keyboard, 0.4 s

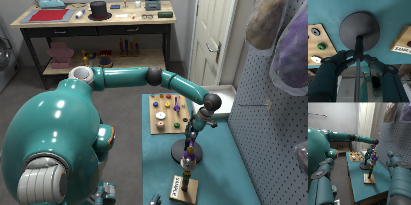R -72 523 254, 26 7 96, 96 -13 -25, 126, tips 0 -75 146, 12 74 147, -12 74 147. L 156 803 682, -31 95 4, -12 0 -99, 19, tips 0 18 145, 12 -19 146, -12 -18 146. Base. Camera 934, -1 65 76, 100 1 0

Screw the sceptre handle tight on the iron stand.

L> a1 f1 s1 e47 x15 middle 0 0 1
